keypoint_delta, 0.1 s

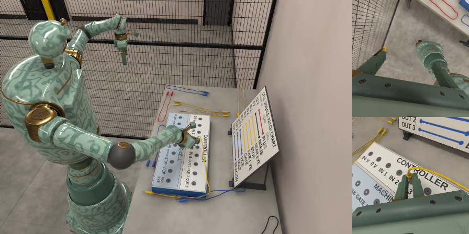R 80 911 837, 59 68 45, 60 1 -80, 11. L -316 699 1313, 0 100 0, 12 0 -99, 110. Base. Camera 1024, -2 67 74, 100 2 0

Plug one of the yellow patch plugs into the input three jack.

R500506503509498491495498509 L500500500 B500500500
